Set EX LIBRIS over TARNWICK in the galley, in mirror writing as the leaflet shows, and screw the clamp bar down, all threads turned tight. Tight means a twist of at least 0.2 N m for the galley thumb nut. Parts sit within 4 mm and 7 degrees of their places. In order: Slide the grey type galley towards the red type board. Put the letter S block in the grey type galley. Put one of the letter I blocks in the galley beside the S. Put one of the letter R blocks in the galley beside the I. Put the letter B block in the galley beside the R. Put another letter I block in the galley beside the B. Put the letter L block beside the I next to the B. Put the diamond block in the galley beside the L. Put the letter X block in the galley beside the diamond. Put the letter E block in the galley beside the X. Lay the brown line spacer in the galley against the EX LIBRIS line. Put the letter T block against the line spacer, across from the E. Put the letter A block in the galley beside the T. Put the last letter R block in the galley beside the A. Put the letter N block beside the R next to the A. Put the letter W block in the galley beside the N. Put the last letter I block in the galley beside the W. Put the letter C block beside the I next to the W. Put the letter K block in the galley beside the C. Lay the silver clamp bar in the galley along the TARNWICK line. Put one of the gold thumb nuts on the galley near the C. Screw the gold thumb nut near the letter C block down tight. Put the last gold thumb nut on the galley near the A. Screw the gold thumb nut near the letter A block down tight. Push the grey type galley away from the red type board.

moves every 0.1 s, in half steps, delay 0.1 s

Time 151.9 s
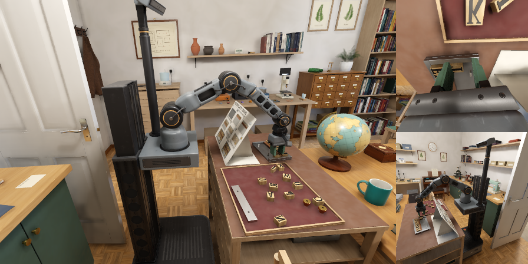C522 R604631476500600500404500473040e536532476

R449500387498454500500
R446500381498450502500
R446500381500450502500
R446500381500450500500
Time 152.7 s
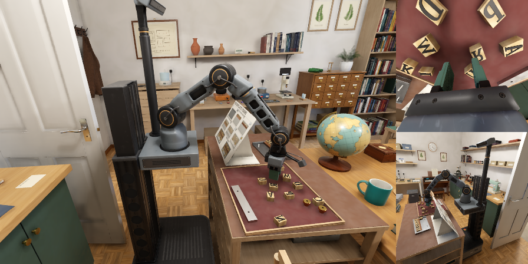C522 R581631424500600501448501415040e525522450

R461500409498462500500
R470500430498472500500
R478500453498480500500
R490504475
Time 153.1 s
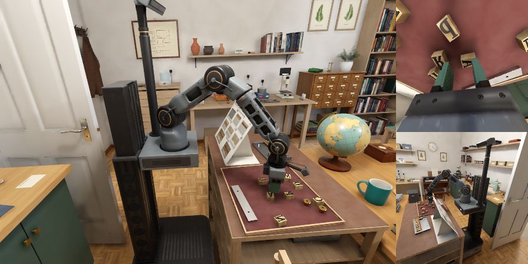C522 R573631406500600500472500404040e521523440

R499506492500498500500
hold
R500500500
hold
hold
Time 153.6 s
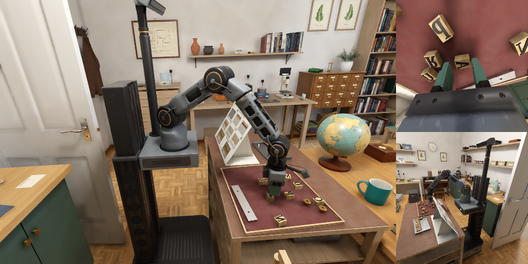C522 R572632404500600500474500403040e520524438

R500510500
R502520500
R502524500
R500524502
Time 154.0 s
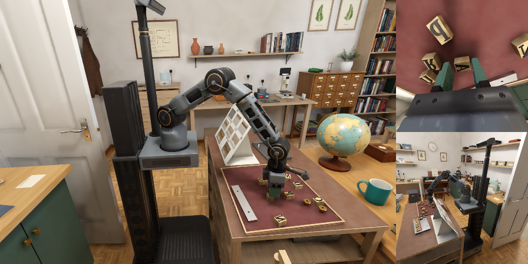C522 R572635404500600500474500403040e521525438

R500518500
R500512500
hold
R500500500
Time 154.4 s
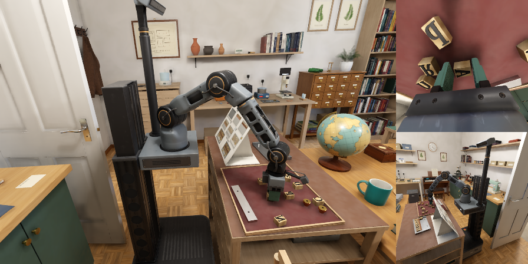C522 R572639404500600500474500403040e522528437

R500500500500500500487
hold
hold
hold
hold
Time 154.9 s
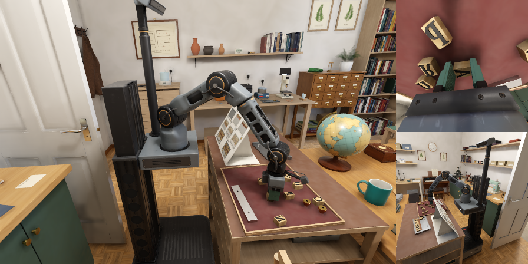C522 R572639404500600500474500403033e522528437

hold
R500498500500500500493
R500498500500500500504
R500500500
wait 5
R500488500
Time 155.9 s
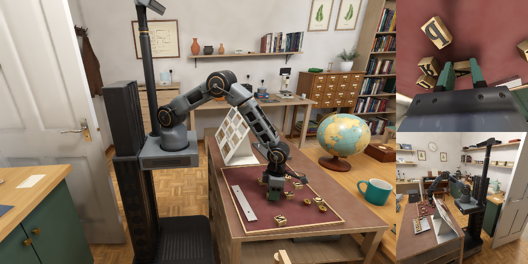C522 R572639404500600500474500403033e522528437

R500472502
R503456508500496500500
R507448519500488502500
R515460544500472502500
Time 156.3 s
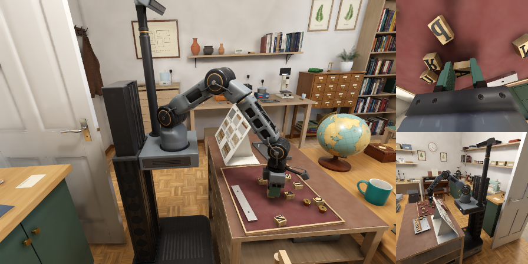C522 R572633405500600500475500403033e521524438

R525478569500458500500
R535492590500444500500
R539498607500434500500
R541500615500430500500
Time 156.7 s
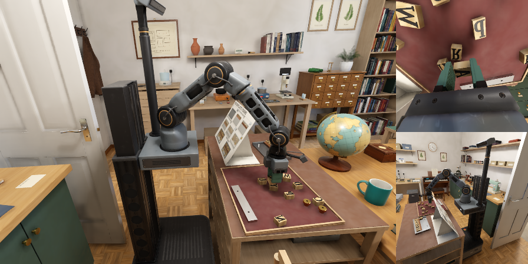C522 R579627422500600500513500401033e523519450

R541500615500428500500
R543500615502426500500
R543500617502428500500
R543500615500428500500
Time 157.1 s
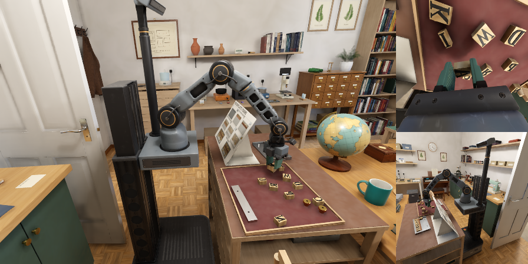C522 R587627445500600500559500419033e526519459

R543500615500428500500
R543500615500428500500
R542500613500430500500
R539500605502434500500
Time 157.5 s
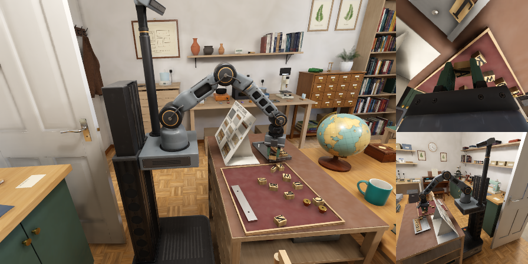C522 R597627474500600499595500469033e532525475

R535502592502442500500
R526508571500456500500
R518516552500468500500
R511528529502482500500
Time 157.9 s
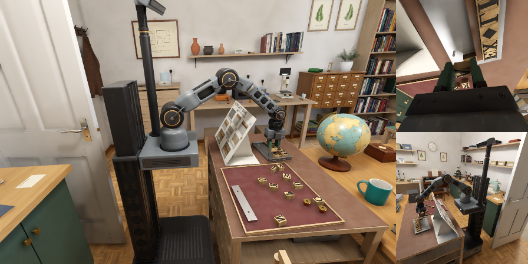C522 R603628491500600500600500506033e534530482

R506538511502492500500
R502534502
R502522500
R504512497
